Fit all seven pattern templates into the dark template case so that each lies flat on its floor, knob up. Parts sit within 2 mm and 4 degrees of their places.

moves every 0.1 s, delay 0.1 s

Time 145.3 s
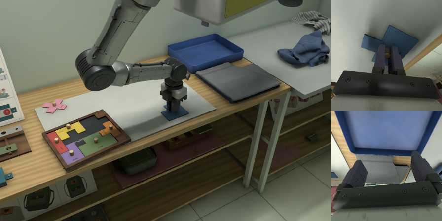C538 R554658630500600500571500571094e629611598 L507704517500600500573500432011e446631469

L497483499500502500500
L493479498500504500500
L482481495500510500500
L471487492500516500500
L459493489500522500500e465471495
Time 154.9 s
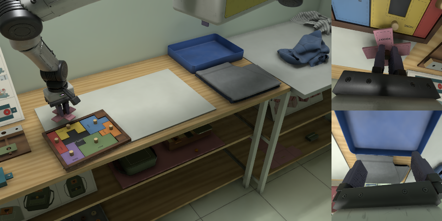C538 R554658630500600500571500571094e629611598 L406694494500600501419500441012e408581449

L528500456500519500500
L524501462500516500500
L516503474500511500500
L509505486500506499500
L504506495500503499500
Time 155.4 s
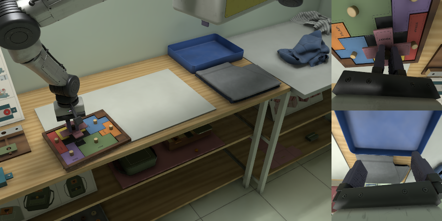C538 R554659630500600500571500571094e629611598 L419694474500600500406500467012e412578433

L501506498
L500505499
L500504500
L499502501
hold
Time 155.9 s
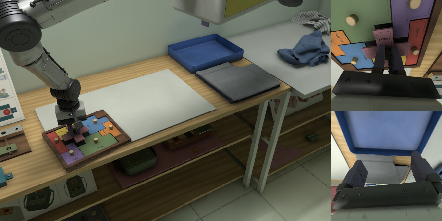C538 R554658630500600500571500571094e629611598 L420697473501600500405501468012e412580433

hold
hold
L500502500
L500505500499500501500
L500507500
L501508500
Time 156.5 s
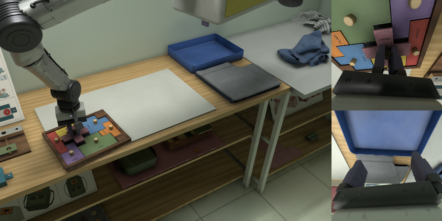C538 R554658630500600500571500571094e629611598 L419699474500600500405500468012e412581434

L500508500
L500508500
L500506501
L500504500
L500503499
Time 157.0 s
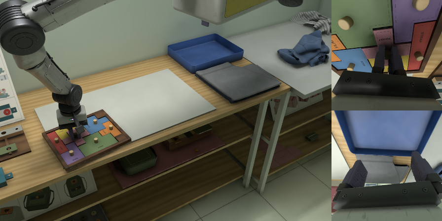C538 R554658630500600500571500571094e629611598 L419703474500600500405500468012e412584437

hold
hold
L501501500500500500512
hold
hold
hold
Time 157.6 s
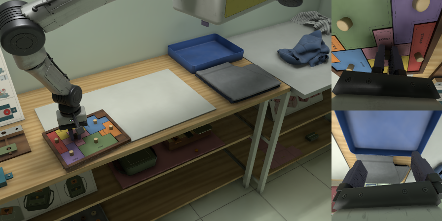C538 R554658630500600500571500571094e629611598 L419703473500600500405500468017e412584437

L499498500500500500512
L499493500
L500487501500500500527
L501477503
L501468508
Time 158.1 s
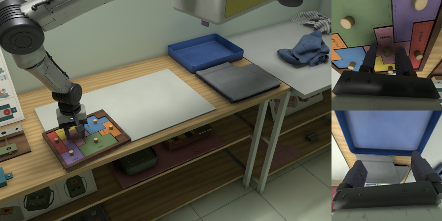C538 R554658630500600500571500571094e629611598 L420700474500600500405500468045e412582435

L503464518
L505462529
L507464535
L506469533
L505479523
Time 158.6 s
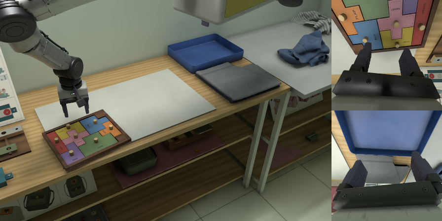C538 R554658630500600500571500571094e629611598 L421681485500600500405500468060e410573433

L503488512
L501495505
hold
hold
hold
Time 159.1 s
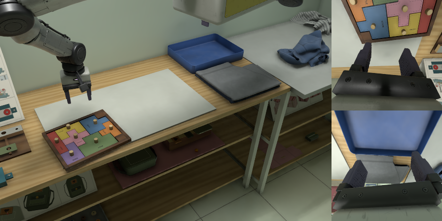C538 R554658630500600500571500571094e629611598 L423675492500600500405500468060e409571435

hold
hold
hold
hold
hold
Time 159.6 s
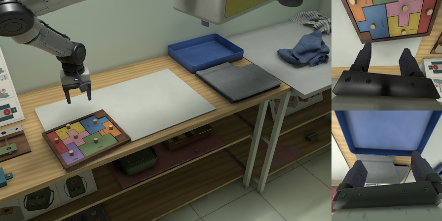C538 R554658630500600500571500571094e629611598 L423675492500600500405500468060e409571435

hold
hold
hold
hold
hold
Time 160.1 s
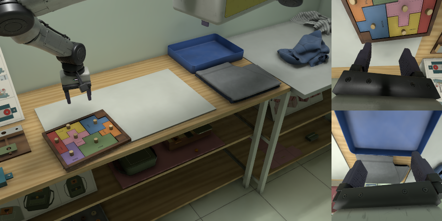C538 R554658630500600500571500571094e629611598 L423675492500600500405500468060e409571435

done
